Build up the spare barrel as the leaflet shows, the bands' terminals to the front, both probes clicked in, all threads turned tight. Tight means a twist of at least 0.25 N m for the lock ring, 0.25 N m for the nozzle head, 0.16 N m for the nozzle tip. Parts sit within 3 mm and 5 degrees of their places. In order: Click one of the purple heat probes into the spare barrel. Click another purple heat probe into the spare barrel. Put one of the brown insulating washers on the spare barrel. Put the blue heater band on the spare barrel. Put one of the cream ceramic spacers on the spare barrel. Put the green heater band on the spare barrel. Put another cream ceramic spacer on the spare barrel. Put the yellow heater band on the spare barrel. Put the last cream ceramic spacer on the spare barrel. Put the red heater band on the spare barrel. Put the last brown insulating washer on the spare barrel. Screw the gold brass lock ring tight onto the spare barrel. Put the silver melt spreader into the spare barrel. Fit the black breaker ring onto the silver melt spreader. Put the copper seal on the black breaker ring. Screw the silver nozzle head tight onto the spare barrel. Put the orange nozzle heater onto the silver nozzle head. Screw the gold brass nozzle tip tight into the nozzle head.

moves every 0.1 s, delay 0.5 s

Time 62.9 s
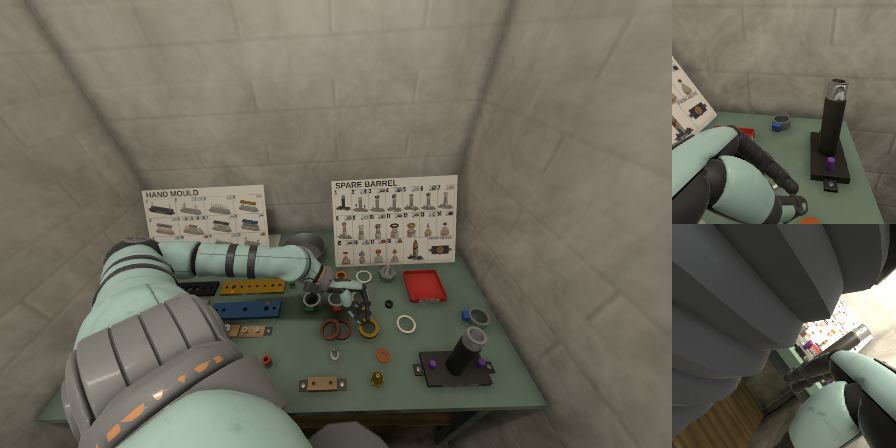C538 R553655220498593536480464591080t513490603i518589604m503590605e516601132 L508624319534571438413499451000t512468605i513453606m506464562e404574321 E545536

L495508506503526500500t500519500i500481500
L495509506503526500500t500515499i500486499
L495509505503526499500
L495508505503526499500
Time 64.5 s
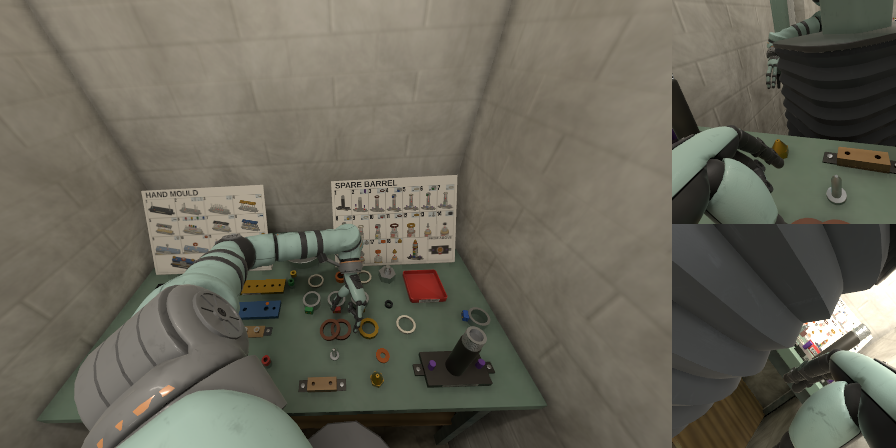C538 R553655220498593536480464591080t513490603i518589604m503590605e516601132 L496640329457581460436504577049t512502604i512419605m506464562e439588337 E545536

hold
L495505497502500500500
L491513495
L489516494501500500500
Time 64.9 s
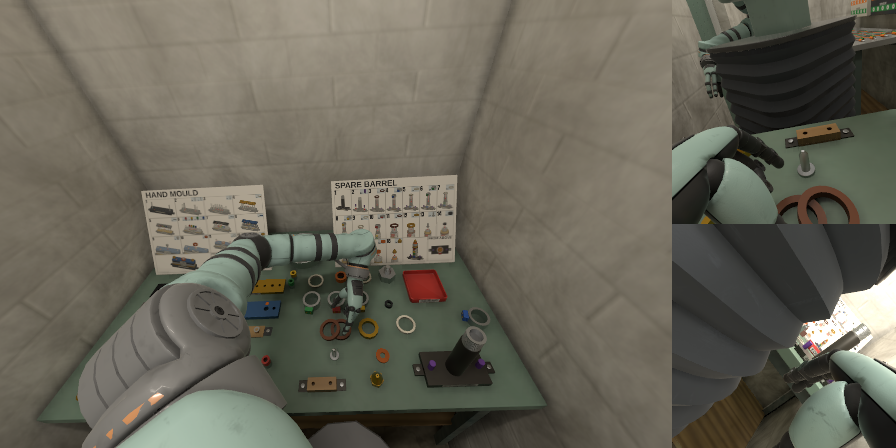C538 R553655220498593536480464591080t513490603i518589604m503590605e516601132 L493644331449583480469505595049t512502604i512419605m506464562e447589338 E545536

L489516495
L492512496
L495508497
L497504498
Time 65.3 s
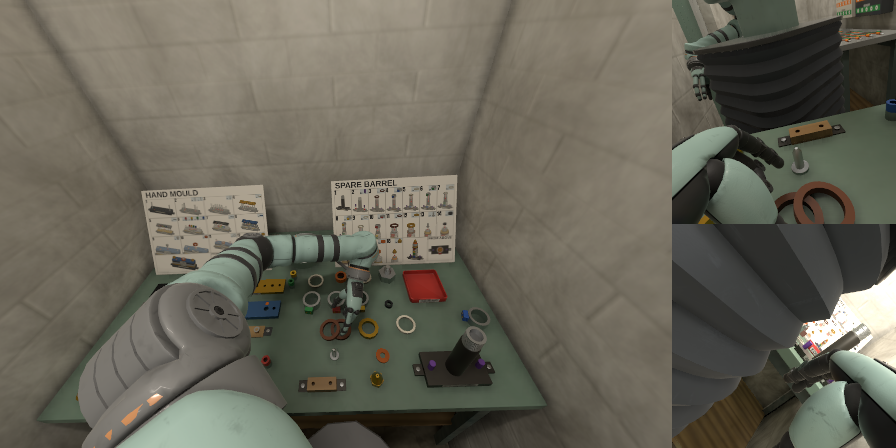C538 R553655220498593536480464591080t513490603i518589604m503590605e516601132 L492646331449584482473504596049t512502604i512419605m506464562e447589338 E545536

L499500499
hold
hold
Lt500495500i500504500
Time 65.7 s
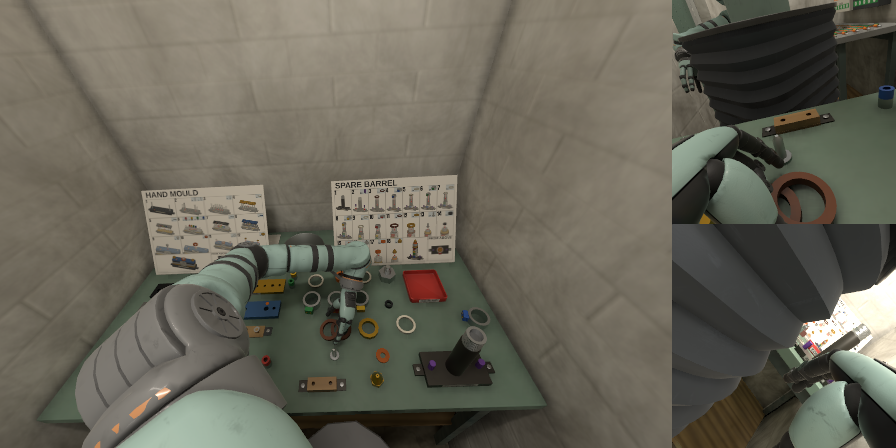C538 R553655220498593536480464591080t513490603i518589604m503590605e516601132 L488653329448584483473503596049t512502604i512419605m506464562e444593335 E545536

Lt500493500i500506500
Lt500493500i500506500
Lt500493500i500507500
Lt500494500i500507500
Li500506500
Lt500497501
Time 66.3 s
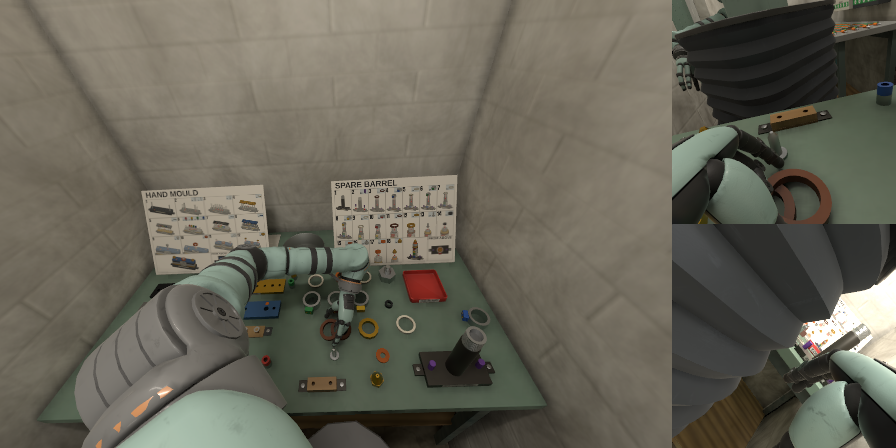C538 R553655220498593536480464591080t513490603i518589604m503590605e516601132 L487654329448584483473503596047t512502604i512420605m506464562e444594335 E545536

Lt501490500i501511500m500500498
Lt501483499i502517499m500500497
Lt501481498i502518498
Lt501480498i502519498m500500497
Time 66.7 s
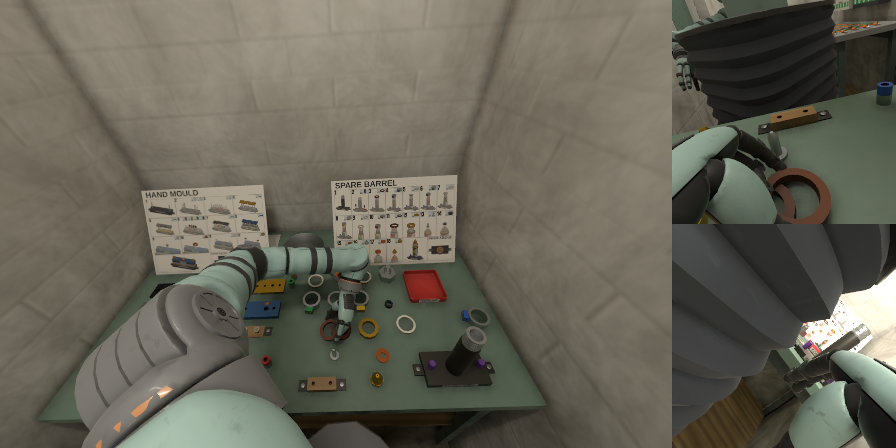C538 R553655220498593536480464591080t513490603i518589604m503590605e516601132 L487654329448584483473503596036t512494604i512428605m506464562e444594335 E545536

Lm500500497
hold
Lm500500497
hold
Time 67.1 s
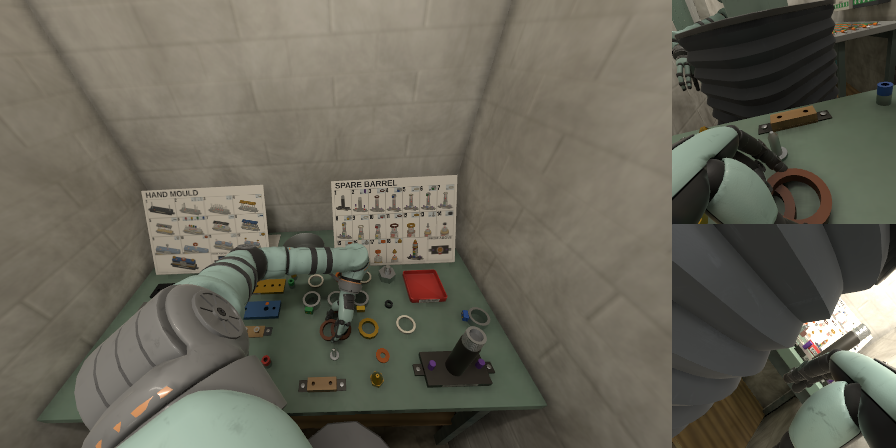C538 R553655220498593536480464591080t513490603i518589604m503590605e516601132 L487654329448584483473503596034t513493604i513430605m506464560e444594335 E545536

L500497500
L500487500500499500500m500499498e496497501
L501478499500497500500e492491503
L501479499500488501500
L502484500499478502500
L503484501499474503500
